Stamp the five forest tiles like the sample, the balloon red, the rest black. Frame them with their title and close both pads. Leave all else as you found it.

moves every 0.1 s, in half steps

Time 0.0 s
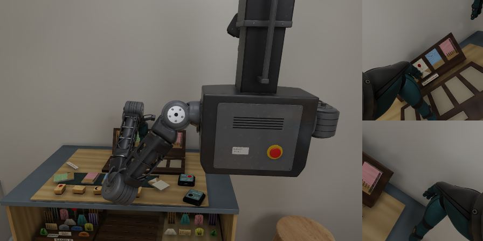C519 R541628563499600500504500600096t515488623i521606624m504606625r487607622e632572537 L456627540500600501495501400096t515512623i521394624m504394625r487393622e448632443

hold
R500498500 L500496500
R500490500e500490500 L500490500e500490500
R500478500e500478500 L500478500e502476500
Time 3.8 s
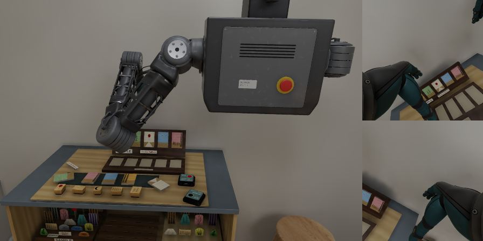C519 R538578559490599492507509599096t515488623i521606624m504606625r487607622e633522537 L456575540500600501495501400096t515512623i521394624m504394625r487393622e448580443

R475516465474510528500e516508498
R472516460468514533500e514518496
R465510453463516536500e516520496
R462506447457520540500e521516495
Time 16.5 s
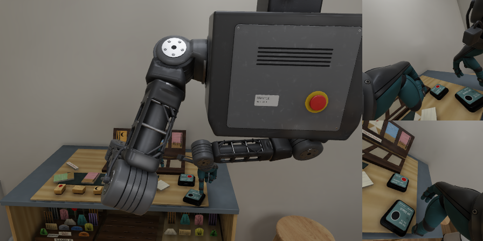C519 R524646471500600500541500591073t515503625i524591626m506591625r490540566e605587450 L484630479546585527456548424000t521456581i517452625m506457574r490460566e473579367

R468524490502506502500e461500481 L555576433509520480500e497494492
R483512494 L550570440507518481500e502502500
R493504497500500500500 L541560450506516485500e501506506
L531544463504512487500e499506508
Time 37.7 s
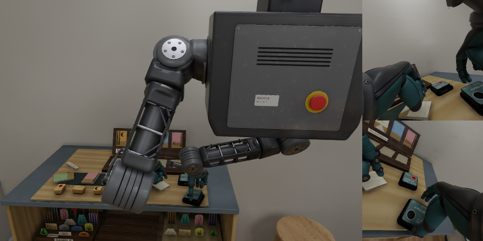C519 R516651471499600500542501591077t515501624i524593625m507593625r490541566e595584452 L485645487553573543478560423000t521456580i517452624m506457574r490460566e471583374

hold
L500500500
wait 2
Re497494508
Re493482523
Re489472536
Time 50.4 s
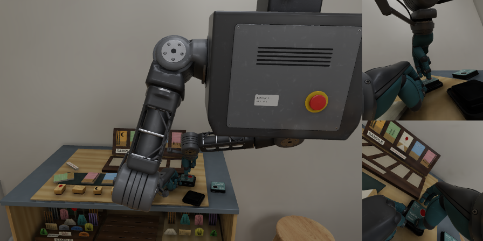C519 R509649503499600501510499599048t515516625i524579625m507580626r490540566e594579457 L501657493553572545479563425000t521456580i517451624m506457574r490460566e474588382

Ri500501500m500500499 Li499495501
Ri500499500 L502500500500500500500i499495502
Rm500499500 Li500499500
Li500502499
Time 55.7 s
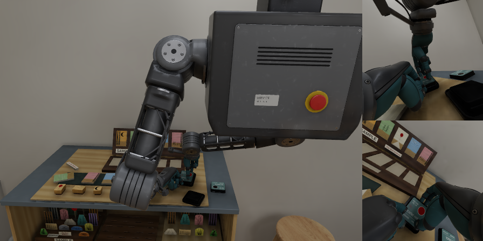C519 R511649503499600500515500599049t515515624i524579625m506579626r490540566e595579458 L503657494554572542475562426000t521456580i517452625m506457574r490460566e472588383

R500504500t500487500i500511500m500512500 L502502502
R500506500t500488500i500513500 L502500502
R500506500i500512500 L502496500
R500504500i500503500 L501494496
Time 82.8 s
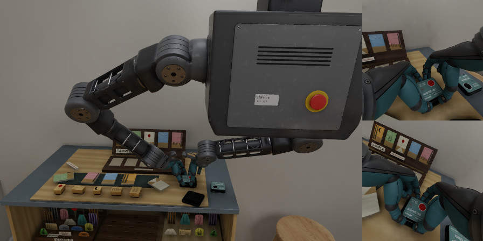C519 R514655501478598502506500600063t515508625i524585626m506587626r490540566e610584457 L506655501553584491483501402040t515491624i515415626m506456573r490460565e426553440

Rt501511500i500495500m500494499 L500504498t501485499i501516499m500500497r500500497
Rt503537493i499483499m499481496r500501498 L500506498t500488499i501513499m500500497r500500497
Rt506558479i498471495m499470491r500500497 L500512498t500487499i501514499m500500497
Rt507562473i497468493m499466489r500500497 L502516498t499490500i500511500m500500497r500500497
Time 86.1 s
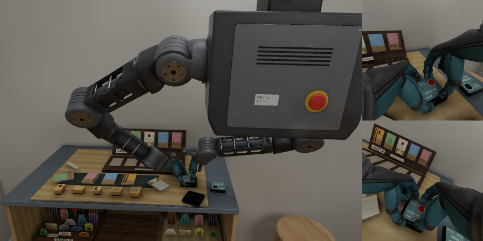C519 R514651500478598502506500600049t515514624i523580626m506577624r490540566e611584457 L507656501555583492483502402042t519493624i515415625m506457572r490460564e427556437

Rt500478500i494522499m499467464 Lr500500497
Rt500478498i493520497m500475458 Lm500500498r500500498
Rt500485498i495512497m501489468
hold
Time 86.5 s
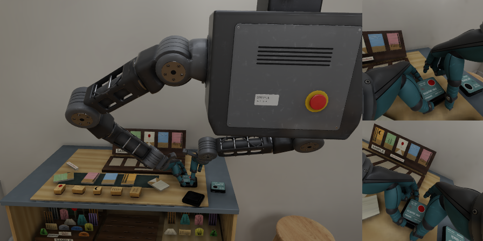C519 R514651500478598502506500600069t515490624i516604624m506544580r490540566e611584457 L507656501555583493483502402042t519492624i515415625m506457569r490459561e427556437

Rm501499494
hold
Rm500500499 Lm500500499
Lt498495500i500504500
Lt497496500i500503500m500500501
Li500502500r500500501
Lt497497500m500500502
Lr500500502
Lm500500502
Li499502500
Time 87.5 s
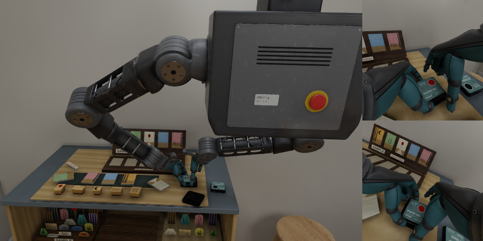C519 R514651500478598502506500600071t515488623i515605624m506543575r490540566e611584457 L507656501555583492483502402042t519492624i516414625m506457571r490459563e427556438

Lr500500501
hold
hold
Lt497498500m500500501
R500500498 Lr500500501
hold
hold
hold
Li500501500
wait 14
R500504500500498502500t501506501i500494501
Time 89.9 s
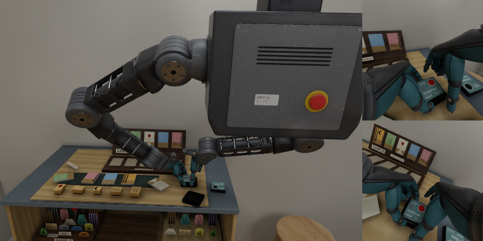C519 R514651500478598502506500600071t515488623i515605624m506543575r490540566e611584457 L507656502555583492483502402042t519492624i516414625m506457572r490459564e427556438

R500508500501496504500t501516501i500483501
R500510498499494504500t500515501i500484501
R498510498499494504500t500513500i500487500
R498512500501494506500t500513500i500487500
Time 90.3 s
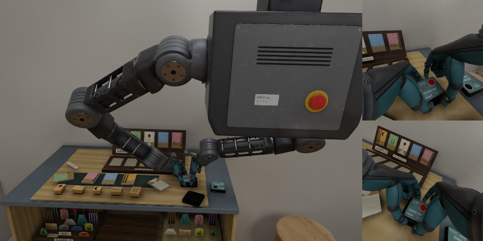C519 R513653500476597500502500600046t515504624i515588625m506543575r490540566e612584457 L507656501555583492483502402042t519492624i516414625m506457572r490459564e427556438

R498512500501494506500t500508500i500492500m500500499
R498512498499494504500t500507500i500493500m500500498r500500499
R497510494498494502500t500504500r500500498
R499510494m500500498
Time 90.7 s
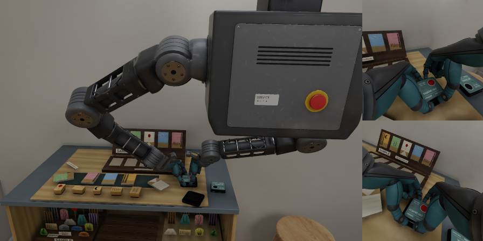C519 R513654501473596500498499600039t515510624i514584625m506543573r490540565e613584457 L507656502555583492483502402042t519493624i516414625m506457572r490459564e427556438

hold
R499510494498500500500r500500499 L501508494
L501512494
L501516492
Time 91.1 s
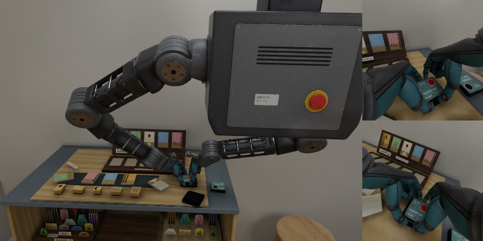C519 R513654501472596500498499600039t515510624i514585625m506543572r490540564e614584457 L507656502555583493483503402042t519493624i516414625m506457572r490459564e427556437

L503522490
L504526487
L506530485
L508534485
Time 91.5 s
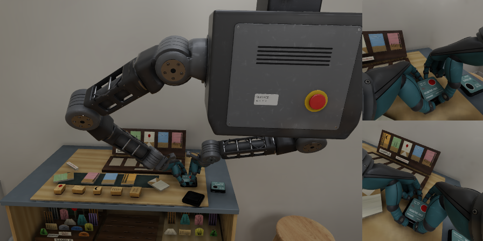C519 R513654501472596500498499600040t515509624i514585625m506543572r490540564e614584457 L507657502555583493483503402043t522494624i517415625m506457572r490459564e427558436

L508534483
L507534481
Rt500507500i501492500
L509534480
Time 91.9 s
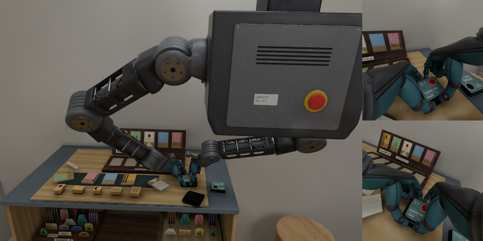C519 R513654501472596500498499600040t515509624i514585625m506543572r490540564e614584457 L506657502555583494483504402043t524494624i518415625m506457572r490459564e427558435

Rt500509500i501490500m500500499r500500499
Rt501510500i502488500
Rt501512500i502487500m500500499
Rt501509500i501490500
Rt500503500i500497500 L509538478
Rt500499500i500501500 L511542476
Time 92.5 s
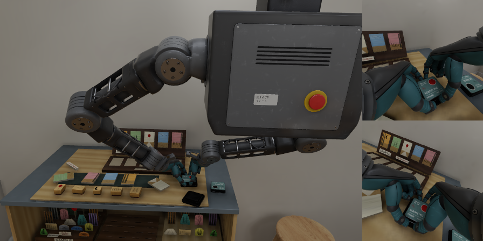C519 R513654501472596500498499600040t514509624i514586625m506543571r490540563e614584457 L506657502555583494483504402043t524494624i518415625m506457572r490459564e428559434

R502510488t500497500i500502500m500500501 L511546476
R504510485t500498500 L512548474
R506508487 L512548474
hold
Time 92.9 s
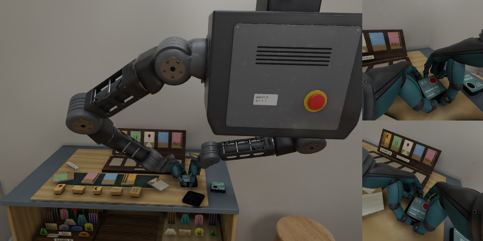C519 R512655500472596500498500600045t514507624i514590625m506543572r490540563e613585456 L506658502556583493483503402045t530493623i517410625m506457572r490459564e428560433

hold
Ri500496500 Lt485493502i498510501
Rt501505500i501497501m500500503r500500503 Lt486488501i498514500m500500497r500500497
Rt501510500i501486501m500500502 Lt486487501i498515500
Rt503535493i504461494m500500499r500501500 Lt486486501i499517500m500500497
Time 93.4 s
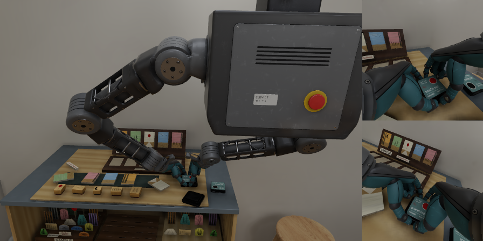C519 R512655501472596500498499600039t515512625i515589625m506543574r490540565e614585456 L506658502556583493483503402044t530493623i517411625m506457569r490459561e428560433

Rt505555480i507441480m500500497r500500497 Lt486485500i499518500m500500497r500500497
Rt506558474i508437473m500500497r500500497 Lt486483500i499519500m500500497
Rt507559472i509436470m500500497r500500497 Lt486482500i499520499m500500497r500499497
Rt507558471i510432469m500500497r500500497 Lt487481500i500522499m500500497
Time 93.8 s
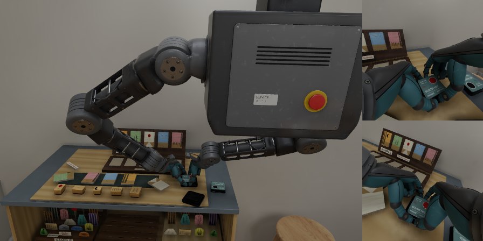C519 R512656499472596499498501600034t515519624i515593623m506544570r490541561e614585456 L506658502556583494483504402043t530491623i517410625m506456566r490458558e428560433

Rt506551476i509433474m500500497
Rt505544482i508437481m500500497r500501497 Lt486483500i499521499m500499498r500499498
Rt504536488i507443487m500500497
Rt503528492i505450492m500500497r500501497 Lt486484500m500499499
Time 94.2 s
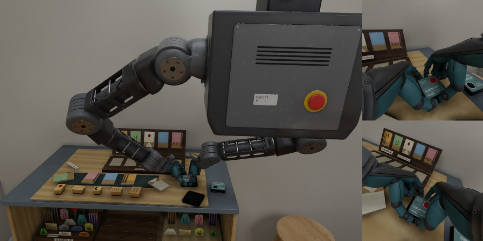C519 R512655499472596498497501600035t514518624i512593622m506544566r490542558e614585456 L506658502556583494483504402043t530491623i517410625m506456564r490457556e428560433

R508502501t502521495i505458496m500500497 Lt486485500i499520499
Rt502516497i505467499r500501498 Li499519500
Rt502521496i505467497m500501498 Lt486486500i499518500
Rt502535491i505457491 Lt486487501i499516500
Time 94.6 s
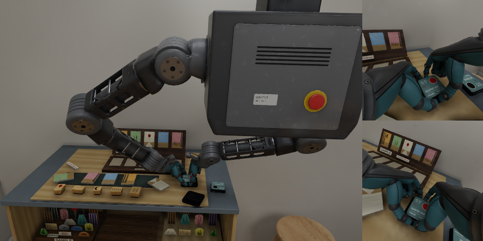C519 R513655501472596500498500600038t516513624i514587625m506544563r490543556e614584456 L506658502556583494483504402044t530491623i517410625m506455563r490457556e428560433

Rt505553479i508442478m500501500r500500501 L515538476t486488501
R505504493t506560471i510435470 L515530478497500505500
R505502495t507560470i511434469 L516522482497498505500t486485500i499519500
R504502501t506557472r500501499 L514510486497494507500t487483499i500522499
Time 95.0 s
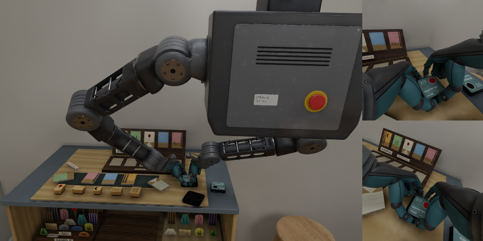C519 R512656499472596498498501600035t515519624i514593623m506545563r490543557e614585456 L507658502555583493484502401043t527490624i515409625m506455563r490457556e428558436

R503500508t505549478i509435477 L510502488497494507500t489479499i501526499
R502500512t504541485i507440484m500500499 L509496493499494506500i502528498
Rt503534490i506447490 L505494495499496504500t495478498i503529498
Rt501527493i504455494m500501499r500500499 L504496497t498477497i504531497
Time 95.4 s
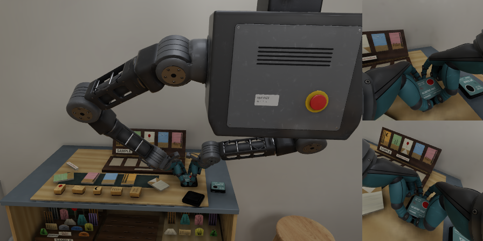C519 R513656501473596498499501600036t518517624i524590624m506545562r490544555e613584456 L507656501552585495489501401039t519489625i513414625m506455563r490457556e427553442

R499498506t499519496i499463497m500501499 L502502498500500502500t498481497i503523498
Rt498522496 Lt496487499i503515500m500499498r500499499
Rt503539489i502455489m500499501r500500501 Lt496497500i501505501r500499498
Rt506554479i506446480 L502502498t497501500i500501501m500500501r500500501
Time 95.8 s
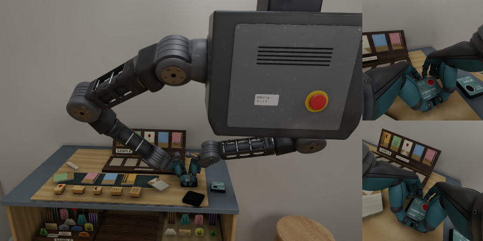C519 R512655501472596500498500600039t515511624i514585625m506545562r490544555e613584457 L508656501552585495489501401041t517490625i515414625m506454562r490456555e427553442

Rt507560473i508441475 Lm500502506r500502505
Ri510440474 Lt499495500i500506500m500502507r500502506
Rt505552479i509443480 L500506498t500493500i500509500m500501503r500501503
Rt504544484i507445484 Lr500500499
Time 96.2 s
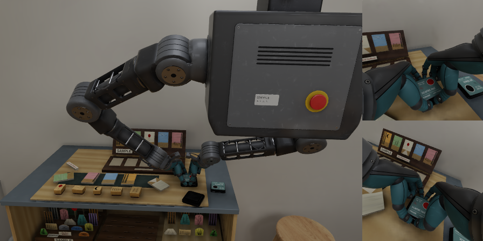C519 R512655500472596499498500600035t515517624i514590623m506545563r490544556e613584456 L508656501552585495489501401040t517489625i514412625m506456568r490458560e427553442

Rt503536489i506450490m500501500 Lt500495500m500499498
Rt502528493i505458494 L499508496
Rt500522496i501464497 L501510494
Rt500522496i498468497 L503514490i501508500
